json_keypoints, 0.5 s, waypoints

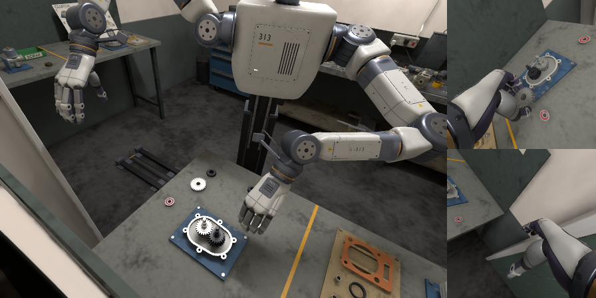R 389 -489 271, 0 0 -100, 100 0 0, 96, tips 15 -12 123, 21 106 124, 4 106 125, -13 107 122, -28 104 102. L 519 2 102, -1 1 -100, -83 56 1, 46, tips 15 -17 124, 21 -78 125, 4 -77 125, -12 -72 122, -27 -74 109. Base. Camera 843 -54 607, -74 -9 -66, -18 98 7
{"right": {"points": [389.1, -488.4, 391.1, 331.1, -488.7, 271.1, 447.1, -488.7, 271.1], "thumb": [14.9, -12.0, 123.1], "index": [21.1, 105.6, 124.2], "middle": [3.9, 106.3, 125.3], "ring": [-12.6, 106.7, 121.6], "little": [-28.1, 104.4, 102.2]}, "left": {"points": [519.2, 1.1, 221.9, 491.4, 20.3, 102.1, 545.6, -16.8, 101.6], "thumb": [15.4, -16.9, 124.4], "index": [20.8, -78.2, 125.5], "middle": [3.8, -76.9, 125.2], "ring": [-12.1, -71.6, 122.0], "little": [-27.5, -74.2, 109.4]}, "base": [0.0, 0.0, 0.000]}

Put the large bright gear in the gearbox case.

{"right": {"points": [389.1, -488.9, 390.5, 331.2, -488.9, 270.5, 447.2, -488.9, 270.6]}, "left": {"points": [546.1, -111.7, 236.9, 526.4, -95.4, 116.9, 566.1, -127.1, 116.9], "thumb": [16.3, -37.9, 120.3], "index": [20.8, -64.1, 123.5], "middle": [4.6, -70.4, 123.6], "ring": [-12.1, -71.5, 122.0], "little": [-27.4, -74.0, 109.4]}, "base": [0.0, -0.1, 0.000]}
